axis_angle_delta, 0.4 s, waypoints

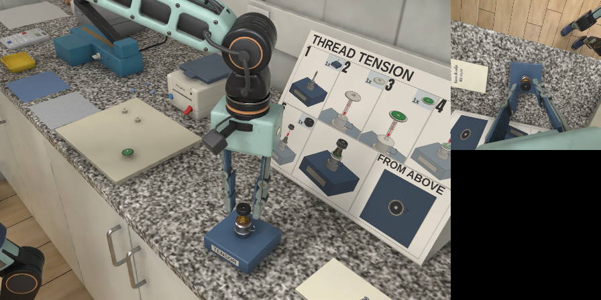R 666 -212 105, -1 0 -100, -88 48 1, 36. Base. Camera 551 -778 621, 12 81 -58, 99 -15 0

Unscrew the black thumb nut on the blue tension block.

position: 0.0 0.0 0.0; rotation: -0.01 -0.03 1.00 4.5; gripper: 1.6
